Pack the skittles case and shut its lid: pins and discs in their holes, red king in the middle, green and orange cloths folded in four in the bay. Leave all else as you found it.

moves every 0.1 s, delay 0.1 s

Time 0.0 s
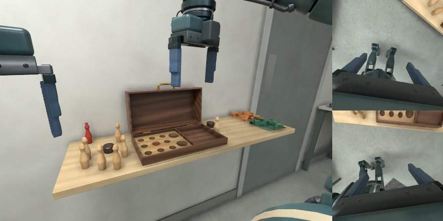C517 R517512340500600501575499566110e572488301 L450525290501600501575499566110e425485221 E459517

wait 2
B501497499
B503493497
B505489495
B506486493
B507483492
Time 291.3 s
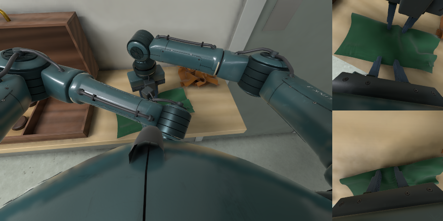C555 R486614342500600500594500535036e555561315 L492614317479584551593500538033e433553306 E495555

hold
R500501500 L500502500
hold
R500501500
R500501500
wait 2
R500501500500500500490 L500502500500500500490
R500501500500500500490 L500502500500500500490
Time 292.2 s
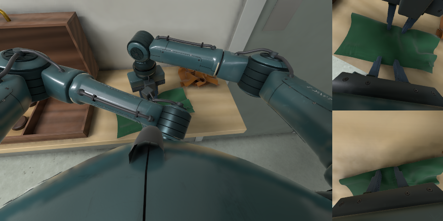C555 R486614342500600500594500535036e555561315 L492614317479583551593500538033e433553306 E495555

R500501500500500500490
L499502500499500500503
R500501500500500500503
L500502500
R500501500500500500490 L500502500500500500490
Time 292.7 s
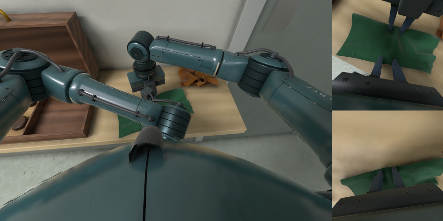C555 R486614342500600500594500535029e555561315 L492614317479584551593500538027e433553306 E495555

R500501500500500500490 L500502500500500500490
R500501500500500500490 L500502500499500500490
hold
R500501501500500499503 L499502500500500500503
hold
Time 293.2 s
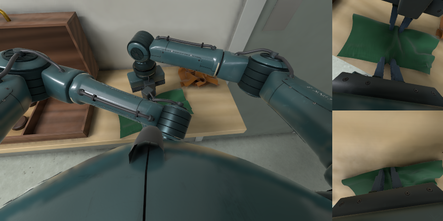C555 R486614342500600500594500535019e555561315 L492614317479584551593500538020e433553306 E495555

R500501501500500500490 L500502500500500500490
R500501500500500500490 L500502500499500500490
R501501500
hold
R501501501500500500494 L499502500500500500495
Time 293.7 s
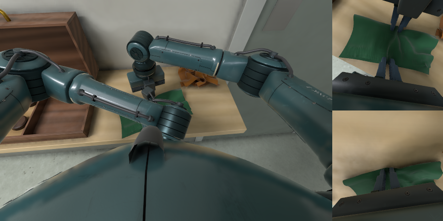C555 R486614342500600500594500535013e555561315 L492614317479584551593500538010e433554306 E495555

R500501501500500500494 L499502500500500500495
R500501500500500500494
hold
hold
R500501501
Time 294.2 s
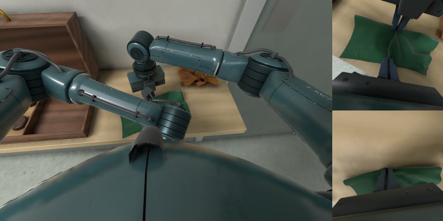C555 R486614342500600500594500535007e555561315 L492614317479583551593500538003e433554306 E495555

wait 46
R500498501500501500500 L500499500
R500494501 L499496500499501500500
R500490501 L499491500
R501487501501501500500 L499487500500501500500
R501485501501502500500 L500485499500502500500e499487502
